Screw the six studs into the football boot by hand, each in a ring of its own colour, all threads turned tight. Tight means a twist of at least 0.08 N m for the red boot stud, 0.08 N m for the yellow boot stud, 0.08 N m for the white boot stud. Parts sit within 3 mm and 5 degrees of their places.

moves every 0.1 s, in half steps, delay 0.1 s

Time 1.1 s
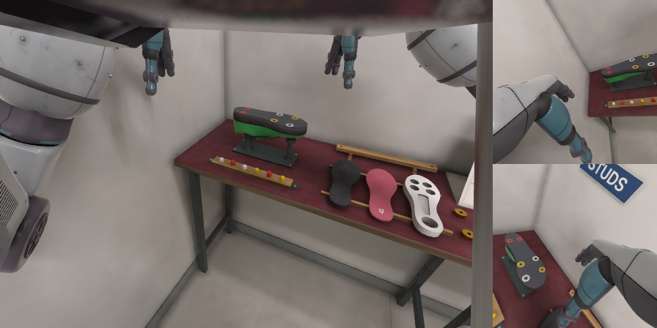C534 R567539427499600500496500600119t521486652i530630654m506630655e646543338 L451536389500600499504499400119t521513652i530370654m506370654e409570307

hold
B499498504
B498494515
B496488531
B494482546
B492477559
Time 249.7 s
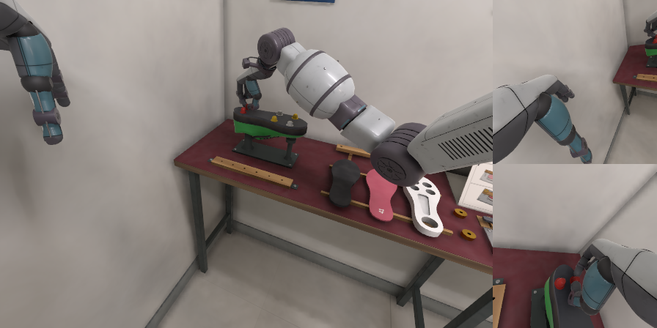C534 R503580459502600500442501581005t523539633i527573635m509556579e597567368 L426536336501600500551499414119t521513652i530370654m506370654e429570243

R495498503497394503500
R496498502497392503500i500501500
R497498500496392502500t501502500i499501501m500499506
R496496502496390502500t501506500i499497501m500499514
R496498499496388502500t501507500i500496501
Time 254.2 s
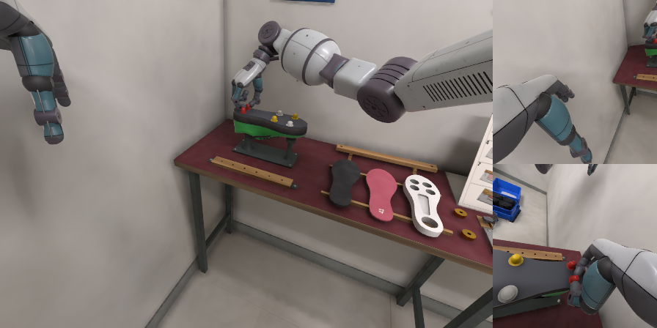C534 R501581459500600500416500445004t524539633i527572636m509554592e587538390 L426536336501600499551499414119t521513652i530370654m506370654e429570244

Rt502515493i503488493
Rt502515493i503487493m500500496
Rt502515494m500500496
Rm500500496
Rm500500496
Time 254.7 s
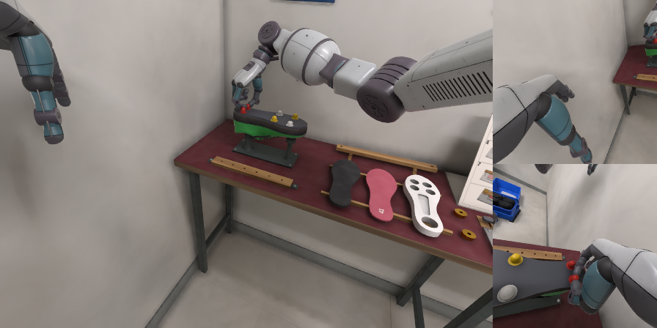C534 R501581459500600500416500445001t524541633i530572635m509554586e587538390 L426536336501600499551499414119t521513652i530370654m506370654e429570244

R501500498500524500500
R503502500501566498500i500486492m500500496
R504502501501598498500e574582450
R503502500502610501500e551596430
R504502501502610501500t504515493m500502498e532592428
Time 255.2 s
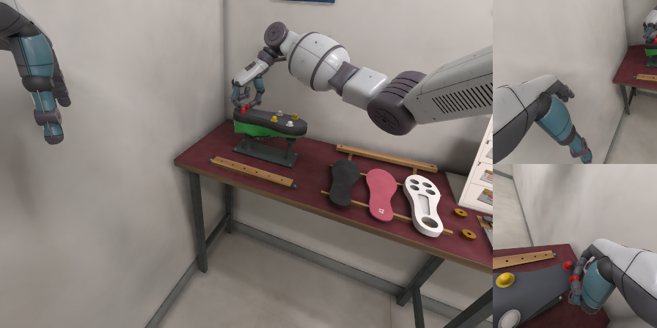C534 R502581459502600500402502481001t523541633i528572635m509554581e596547385 L426536336501600499551499414119t521513652i530370654m506370654e429570244

R503502500503608500500
R503504500503606500500
R503504497503606500500e485556443
R503504497503610500500
R501506496503614500500
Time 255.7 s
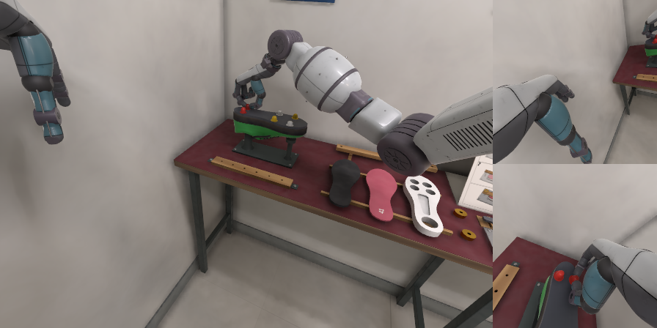C534 R504581460500600499427501569002t522542633i528571635m509556579e599565370 L426536336501600499551499414119t521513652i530370654m506370654e429570244

R500506494504604498500
R497504495503566497500i502488494
hold
R496506499501506498500t510515493
hold
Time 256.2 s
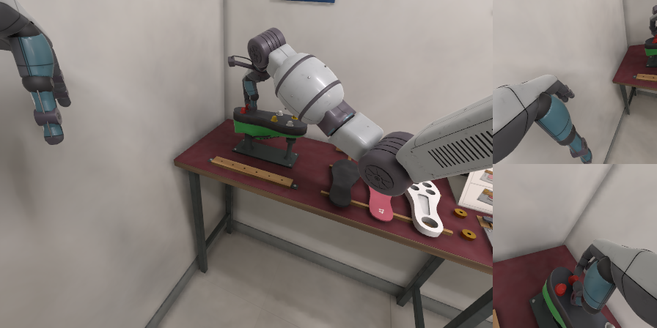C534 R505581459499600499487501599001t519542633i528571635m509556579e587571362 L426536336501600499551499414119t521513652i530370654m506370654e429570244

hold
Rt507511495i501492496
R491504498t502503499i500497499
Rt500499500i500501500
hold
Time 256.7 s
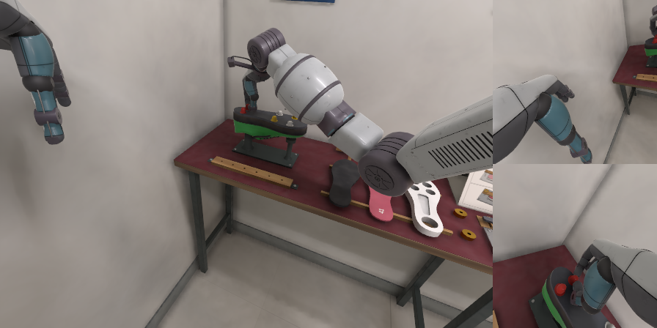C534 R505581459499600500487500599001t519542633i527570635m509556579e587571362 L426536336500600499551499414119t521513652i530370654m506370654e429570243

Rt501499500i500501500
Rt501499500i500501500
Rt501496500i500504500
Rt503492500i499509500m500499505
R500502500t505489501i498513500m500498509
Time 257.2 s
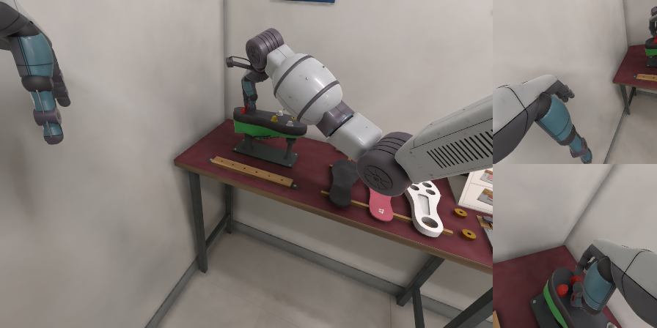C534 R504581459499600500487500599005t518539633i527573635m509556579e586571362 L426536336500600499551499414119t521513652i530370654m506370654e429570243

Rm500498509
Rt503498500i499505500m500500508
Rm500501505
Rm500501504
R500498500
